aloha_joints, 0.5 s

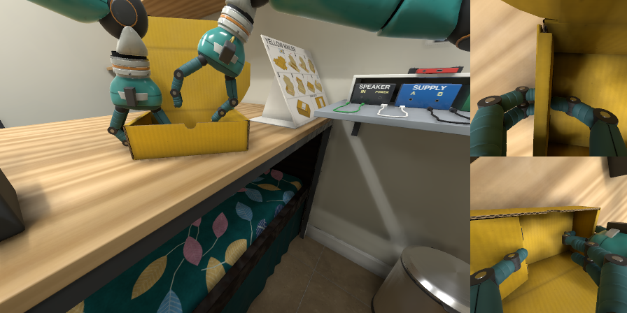R joints 92 41 -51 87 -94 78 145, 563 22 924, 9 48 -88, -13 88 46, 67, tips 0 -41 144, 12 43 145, -12 43 145. L joints 113 52 -95 90 -91 73 -22, 571 150 843, 14 11 -98, 9 -99 -9, 5, tips 0 10 126, 12 -12 129, -12 -12 129. Torso joints 416. Base. Head -7 25. Camera 191 -11 979, 90 -11 -42, -12 -99 0
[1.974, 0.912, -1.666, 1.579, -1.592, 1.275, -0.384, 0.04, 0.000, 0.010, 0.126, 0.012, -0.012, 0.129, -0.012, -0.012, 0.129, 1.614, 0.707, -0.882, 1.513, -1.645, 1.355, 2.538, 0.53, 0.000, -0.041, 0.144, 0.012, 0.043, 0.145, -0.012, 0.043, 0.145, 0.416, 0.000, 0.000, 0.000, -0.122, 0.435]

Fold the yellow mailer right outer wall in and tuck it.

[1.971, 0.907, -1.671, 1.575, -1.595, 1.275, -0.385, 0.00, 0.000, -0.003, 0.120, 0.012, 0.003, 0.119, -0.012, 0.001, 0.121, 1.599, 0.779, -0.829, 1.572, -1.617, 1.341, 2.504, 0.35, 0.000, -0.031, 0.129, 0.012, 0.029, 0.130, -0.012, 0.029, 0.131, 0.415, 0.000, 0.000, 0.000, -0.124, 0.434]
